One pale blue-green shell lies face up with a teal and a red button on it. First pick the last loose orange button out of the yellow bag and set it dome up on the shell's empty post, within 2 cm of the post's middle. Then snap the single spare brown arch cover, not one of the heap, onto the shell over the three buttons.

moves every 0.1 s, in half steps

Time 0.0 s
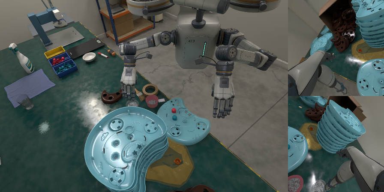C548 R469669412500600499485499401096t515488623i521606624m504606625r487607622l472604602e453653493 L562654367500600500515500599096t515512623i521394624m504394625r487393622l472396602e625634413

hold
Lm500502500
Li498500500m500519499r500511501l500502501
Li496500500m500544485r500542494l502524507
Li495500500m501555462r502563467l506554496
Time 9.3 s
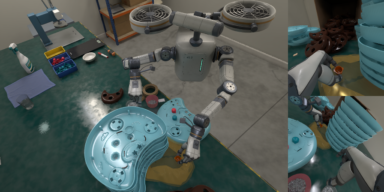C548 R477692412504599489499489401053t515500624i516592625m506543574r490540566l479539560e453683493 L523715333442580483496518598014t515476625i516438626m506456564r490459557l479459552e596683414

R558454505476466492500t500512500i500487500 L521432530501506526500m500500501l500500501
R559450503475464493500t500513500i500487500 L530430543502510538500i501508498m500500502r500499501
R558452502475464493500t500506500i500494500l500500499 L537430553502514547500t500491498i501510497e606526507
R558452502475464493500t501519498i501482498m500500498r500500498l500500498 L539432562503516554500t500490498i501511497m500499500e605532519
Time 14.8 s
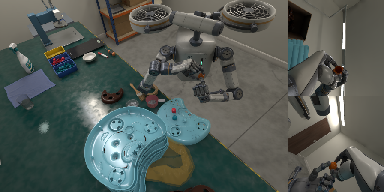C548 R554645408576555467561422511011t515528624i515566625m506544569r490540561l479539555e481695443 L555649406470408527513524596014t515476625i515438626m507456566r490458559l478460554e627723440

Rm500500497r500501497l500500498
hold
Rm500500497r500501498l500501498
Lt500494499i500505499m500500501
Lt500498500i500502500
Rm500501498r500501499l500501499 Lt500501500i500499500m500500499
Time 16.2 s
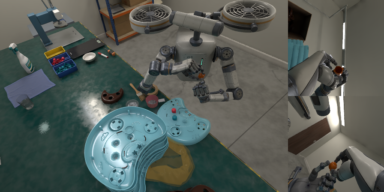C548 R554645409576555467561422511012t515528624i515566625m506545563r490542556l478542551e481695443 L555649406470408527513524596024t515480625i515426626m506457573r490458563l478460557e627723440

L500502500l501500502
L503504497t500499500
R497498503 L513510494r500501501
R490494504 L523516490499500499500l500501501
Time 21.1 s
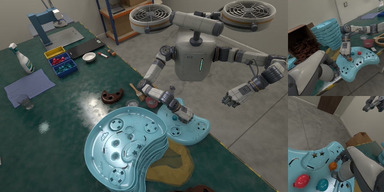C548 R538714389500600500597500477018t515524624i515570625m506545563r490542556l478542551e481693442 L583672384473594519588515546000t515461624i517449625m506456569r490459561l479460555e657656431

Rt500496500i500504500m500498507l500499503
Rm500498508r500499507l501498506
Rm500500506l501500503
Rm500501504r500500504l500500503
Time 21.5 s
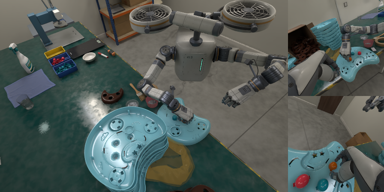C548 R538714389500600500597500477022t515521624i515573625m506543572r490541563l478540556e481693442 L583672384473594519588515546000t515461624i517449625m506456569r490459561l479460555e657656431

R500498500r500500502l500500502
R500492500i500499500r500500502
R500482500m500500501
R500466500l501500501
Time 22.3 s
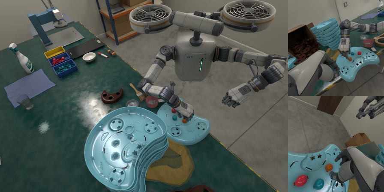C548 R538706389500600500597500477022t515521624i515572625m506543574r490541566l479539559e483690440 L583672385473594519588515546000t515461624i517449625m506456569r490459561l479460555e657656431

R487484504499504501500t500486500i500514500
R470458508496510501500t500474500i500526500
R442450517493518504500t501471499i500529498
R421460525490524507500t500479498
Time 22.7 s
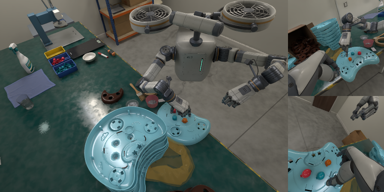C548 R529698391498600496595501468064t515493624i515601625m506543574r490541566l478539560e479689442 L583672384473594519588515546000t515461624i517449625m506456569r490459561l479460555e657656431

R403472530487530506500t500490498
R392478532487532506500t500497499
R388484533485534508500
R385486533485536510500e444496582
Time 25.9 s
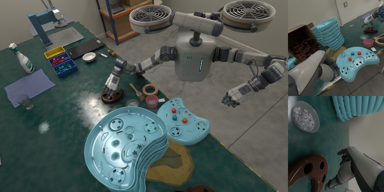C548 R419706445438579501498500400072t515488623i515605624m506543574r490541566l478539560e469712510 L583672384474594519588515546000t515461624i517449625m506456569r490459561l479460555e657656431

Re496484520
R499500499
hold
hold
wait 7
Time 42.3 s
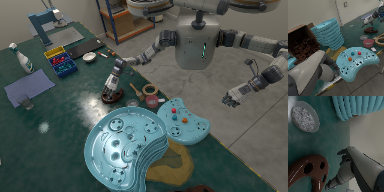C548 R419707445441581501497500400072t515488623i515605624m506543574r490541566l478539560e482694517 L583671384474595519588515546000t515461624i517449625m506456569r490459561l479460555e661638434

R493514504497508476500
R488522508498512467500
R485526508498512464500
R487526506498510467500
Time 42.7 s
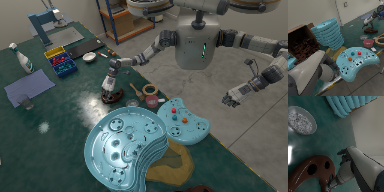C548 R417711446459591504490500400072t515488623i515605624m506543574r490541566l478539560e478692513 L583671384474595519588515546000t515461624i517449625m506456569r490459561l479460555e661638434

R491528505497508476500
R496530504499506484500
R499532501
R499530499
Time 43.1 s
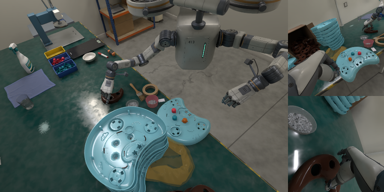C548 R416718447471596504486500401072t515488623i515605624m506543574r490541566l478539560e477692511 L583671384474595519588515546000t515461624i517449625m506456569r490459561l479460555e661638434

R500526500
R500516500
hold
hold
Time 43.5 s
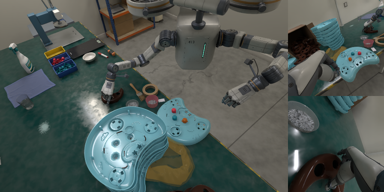C548 R416722447471596504486500401072t515488623i515605624m506543574r490541566l478539560e478693511 L583671384474595519588515546000t515461624i517449625m506456569r490459561l479460555e661638434

Rt500510502i500491502
R500500500i500490502
Ri500491501
Rt500505500i500495500
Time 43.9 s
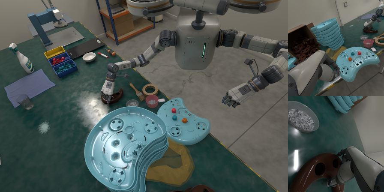C548 R416722447471595504486500401058t515497625i515595625m506543574r490541566l478539560e478693511 L583671384474595519588515546000t515461624i517449625m506456569r490459561l479460555e661638434

Rt500499500i500501500
Rt500506501i500494501m500500499l500500499
Rt500514502i500486502m500500497r500500497l501500497
Rt501521501i501479501
Rm500500497r500500497l501501497
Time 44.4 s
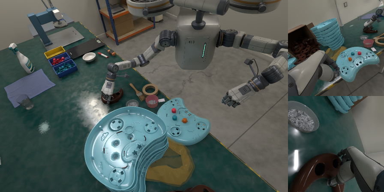C548 R416721447471595504486500401054t515499625i515593626m506543571r490540563l479539557e478693511 L583671384474595519588515546000t515461624i517449625m506456569r490459561l479460555e661638434

Rm500500497r500500497l501501497
Rm500500497
Rm500500497r500500497l500500498
Rm500500497r500501497l500500498
hold
R500494500m500500497r500501497l500501498
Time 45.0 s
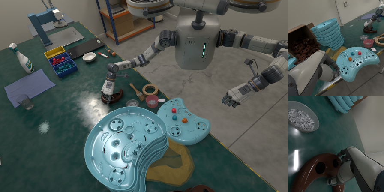C548 R416722447471595504486500401052t515501625i515592626m506544567r490541559l479540553e478693511 L583672384474595519588515546000t515461624i517449625m506456569r490459561l479460555e661638434

R500484500
R504466496
R513452491500502500500t500517500i501483500m500501498r500501499l500501499
R527442479500508500500
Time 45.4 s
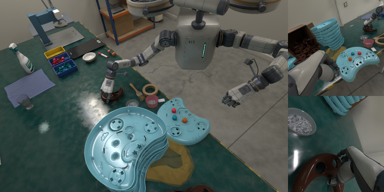C548 R417716446470595504486500401051t515501625i515591626m506544564r490541557l478541552e476692511 L583671384474595519588515546000t515461624i517449625m506456569r490459561l479460555e661638434

R543438464500514500500
R561444448500520500500
R577454436500526500500e494500457
R585464430501532499500e492500443
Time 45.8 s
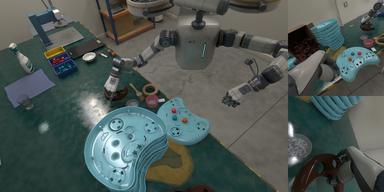C548 R430703436471595509472500404051t515501625i515590626m506545563r490542556l478541551e474691506 L583671384474595519588515546000t515461624i517449625m506456569r490459561l479460555e661638434

R591470424500534500500e487498428
R589474426500534500500e486496416
R586476428499534499500
R578480441499530499500
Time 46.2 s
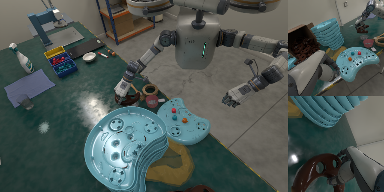C548 R449697420474595516449500414051t515502625i515590626m506545563r490542556l478541551e472690488 L583672384474595519588515546000t515461624i517449625m506456569r490459561l479460555e661638434

R569488457499522499500
R563492462499518499500e498482443
R560494465500516500500e451434466
R552500477500514500500e432404481
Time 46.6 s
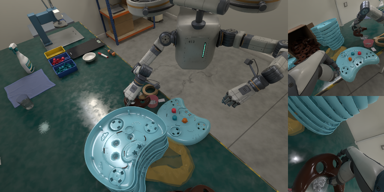C548 R462695412477596518438499422051t515502625i515590626m506545563r490542556l478541551e469684475 L583672384474595519588515546000t515461624i517449625m506456569r490459561l479460555e661638434

R546506488500514497500e446404479
R547506487500512497500e464414468
R549504486500512497500e480422459
R552506486500514497500e493426450
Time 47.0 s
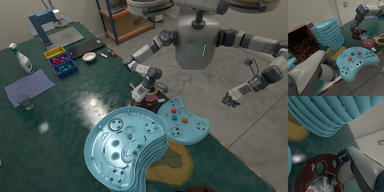C548 R473695409478595521431500428050t515502625i515590626m506545563r490542556l478541551e461665469 L583672384474595519588515546000t515461624i517449625m506456569r490459561l479460555e661638434

R557506486499514499500e503432446
R559506485499514499500e515438441
R566506484500514497500e528444435
R585508478501520499500e550440415
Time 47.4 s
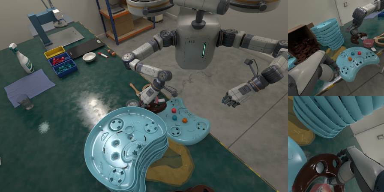C548 R487697406482596523422500437050t515502625i515590626m506545563r490542556l478541551e464652456 L583671384474595519588515546000t515461624i517449625m506456569r490459561l479460555e661638434

R605510473500524500500e576444402
R612510472499526501500e592454407
R611514474499524499500e602462419 Le501498501
R596520476499520499500t501517501r499501499e596474439
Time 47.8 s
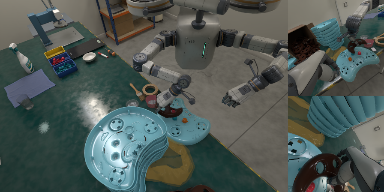C548 R510699401486596526412500452050t515502625i515590626m506545563r490542556l478541551e482641436 L583672384474595519588515546000t515461624i517449625m506456569r490459561l479460555e661638434

R581524479500516500500e586482455
R557530486e565490471
R537530491499504499500e542496484
R520524495e525498491
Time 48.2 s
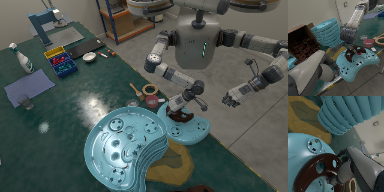C548 R523705397488596527409500459050t515502625i515590626m506545563r490543556l478541551e497639429 L583671384474595519588515546000t515461624i517449625m506456569r490459561l479460555e661638434

R511514498e514500495
R504506499e504498499
hold
hold
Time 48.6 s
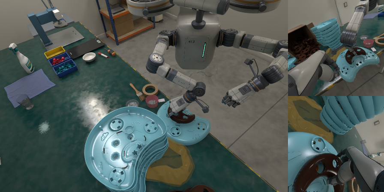C548 R525707397488596527409500459050t515502625i515590626m506545563r490543556l478541551e499638428 L583671384474595519588515546000t515461624i517449625m506456569r490459561l479460555e661638434

hold
R500502500
R499506501
R496510501
R496512501501500499500
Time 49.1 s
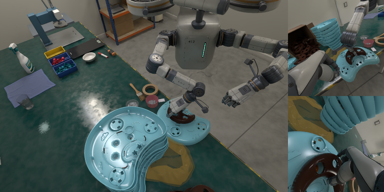C548 R525709397488596527409500459051t515502625i515590626m506545563r490543556l478541551e499639429 L583672384474595519588515546000t515461624i517449625m506456569r490459561l479460555e661638434

R496514501
R497514503
R499510501
R500506500
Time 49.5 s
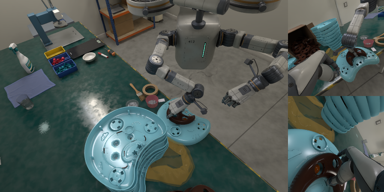C548 R524711398489596527409501459052t515501625i515591626m506545563r490543556l478541551e498641429 L583672384474595519588515546000t515461624i517449625m506456569r490459561l479460555e661638434

hold
R500502500
hold
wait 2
R500502500
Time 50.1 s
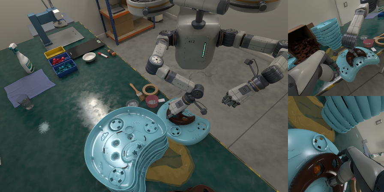C548 R524712398489596527409501459055t515499625i515593626m506545563r490543556l478541551e499641429 L583672384474595519588515546000t515461624i517449625m506456569r490459561l479460555e661638434

R501502501499500499500
R501504501
R501506501e503490500
R500508500e509488498
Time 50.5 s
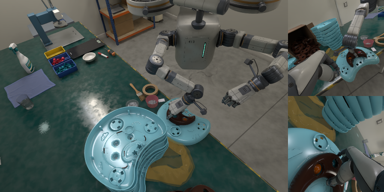C548 R524713398489596527409501459055t515499625i515594626m506545563r490543556l478541551e499641429 L583672384474595519588515546000t515461624i517449625m506456569r490459561l479460555e661638434

R500508500e503490500
R500510500
R500508500
R500506500
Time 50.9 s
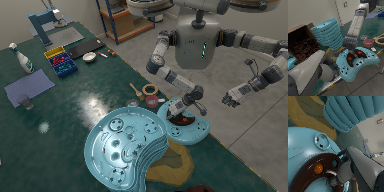C548 R524715398489596527409501459055t515499625i515594626m506545563r490543556l478541551e500640428 L583672384474595519588515546000t515461624i517449625m506456569r490459561l479460555e661638434

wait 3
Rt501515501i500485501
Rt500505501i500495501
Rt500499500i500501500
Rt500497500i500503500
Rt500496500i500505500
Rt500492498i500511498m500499505r500498504l500499504
Ri500508498m500498507r500499504l500499503
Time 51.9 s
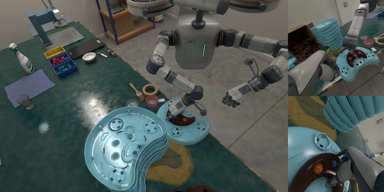C548 R524715398489596527409501459066t515492624i515602625m506544564r490542557l478541552e500640428 L583672384474595519588515546000t515461624i517449625m506456569r490459561l479460555e661638434

Rm500498508r500498507l501498506
Rm500500506l500500503
Rm500501504r500500503l500500503
Rt500499500m500501503r500500502l500500502
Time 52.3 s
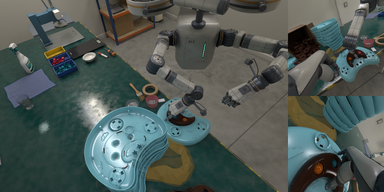C548 R524715398489596527409501459071t515489623i515606624m506543572r490541563l478540557e500640428 L583671384474595519588515546000t515461624i517449625m506456569r490459561l479460555e661638434

Rr500500502
hold
Rr500500502l501500501
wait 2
Rl500499501
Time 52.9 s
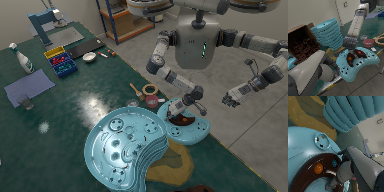C548 R524715398489596527409501459072t515488623i515606624m506543574r490541566l479540559e500640428 L583671384474595519588515546000t515461624i517449625m506456569r490459561l479460555e661638434

R500496500
R500490500
R499478499 L499500501
R494466500 L496502501
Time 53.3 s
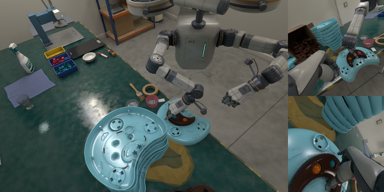C548 R524712398489596527409501459072t515488623i515606624m506543574r490541566l478539560e499639428 L583672385474595519588515546000t515461624i517449625m506456569r490459561l479460555e661638434

R484458501 L487508504499504499500
R469452501 L474516507497508497500
R443452500 L456526510495510497500
R423452501e437462535 L443534514493514495500
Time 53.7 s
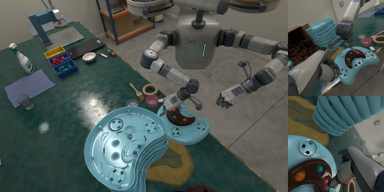C548 R515702398489596527409501459072t515488623i515606624m506543574r490541566l478539560e492633432 L576676386477596518590514540000t515461624i517449625m506456569r490459561l479460555e658639431

R409456503e430466544 L434540516492516494500
R404458503e429472550 L428542516493518493500
R409464501501500499500e441478548 L427544517493518493500
R422468500e454484541 L427544517492518494500
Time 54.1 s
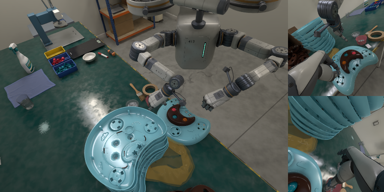C548 R495693398490596527409502459072t515488623i515606624m506543574r490541566l478539560e478627441 L561685389485598516596511527000t515461624i517449625m506456569r490459561l479460555e649640423

R446478503e469490531 L428544519492518494500
R467486502 L427542517492518494500
R484492501 L428542516492516494500
R494498500499500501500 L433540515492514494500
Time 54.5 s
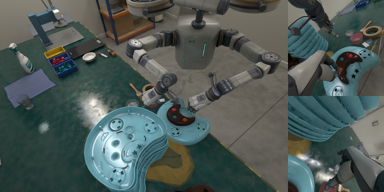C548 R489690398490596527409502459072t515488623i515606624m506543574r490541566l478539560e474625446 L547694393491599512599507515000t515461624i517449625m506456569r490459561l479460555e635642416

L438536515495512497500
L441536515496508498500
R501500499 L448532511
L458532510
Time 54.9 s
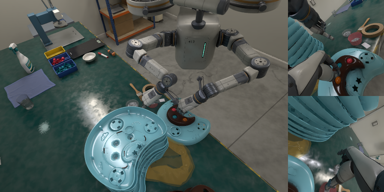C548 R489690398490596526409501459072t515488623i515606624m506543574r490541566l478539560e474625446 L533702396494599510600505508000t515461624i517449625m506456569r490459561l479460555e623645412

L473530506500500500500
L484526503
L493520501
L499512499
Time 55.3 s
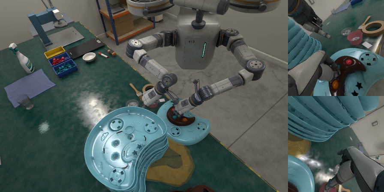C548 R489690398490596526409501459072t515488623i515606624m506543574r490541566l478539560e474625446 L530707396494599510600505508000t515461624i517449625m506456569r490459561l479460555e619648412

L500506500
hold
hold
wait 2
L500506500
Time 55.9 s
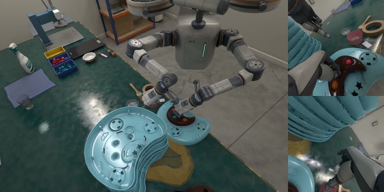C548 R489690398490596526409501459072t515488623i515606624m506543574r490541566l478539560e474625446 L530708396494599510600505508000t515461624i517449625m506456569r490459561l479460555e619648412

L500512500
L500514500
L500514500
L500516500t501495498i501505498
